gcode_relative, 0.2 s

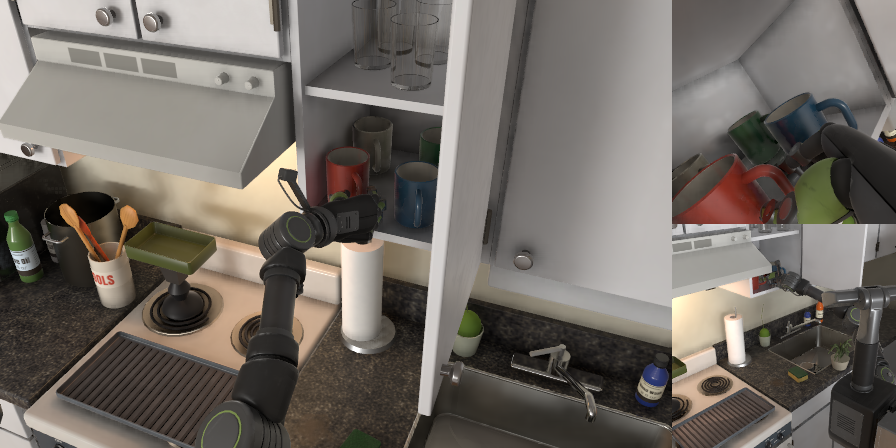R 723 -247 508, 91 33 -26, 34 -94 0, 28, tips 16 28 113, 25 72 114, 6 73 114, -11 72 111, -28 74 99. Camera -169 -565 1069, 77 31 -55, 37 -93 -1

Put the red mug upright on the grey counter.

G91 G1 X0.0 Y0.0 Z0.0 A0.0 B0.0 C0.0 S27.6
M100 (thumb) 0.4 1.0 -0.2
M100 (index) 0.0 -1.1 0.0
M100 (ring) 0.0 -1.0 0.0
M100 (little) 0.5 -1.0 -0.1
